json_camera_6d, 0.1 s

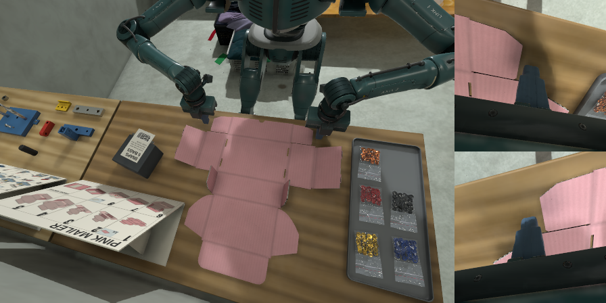R -80 -117 819, 16 41 90, 96 15 -24, 0. L 304 -54 722, 15 42 90, 96 16 -23, 0. Base. Camera 702, -16 -41 -90
{"right": {"position": [-0.080, -0.117, 0.819], "rotation": [0.234, -0.898, 0.372, 0.959, 0.151, -0.239], "gripper": 0.000}, "left": {"position": [0.304, -0.054, 0.722], "rotation": [0.239, -0.894, 0.378, 0.959, 0.157, -0.235], "gripper": 0.000}, "base": [0.000, 0.000, 0.000]}

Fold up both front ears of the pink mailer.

{"right": {"position": [-0.079, -0.115, 0.823], "rotation": [0.234, -0.898, 0.372, 0.959, 0.150, -0.240], "gripper": 0.000}, "left": {"position": [0.306, -0.052, 0.726], "rotation": [0.244, -0.894, 0.377, 0.958, 0.162, -0.236], "gripper": 0.000}, "base": [0.000, 0.000, 0.000]}
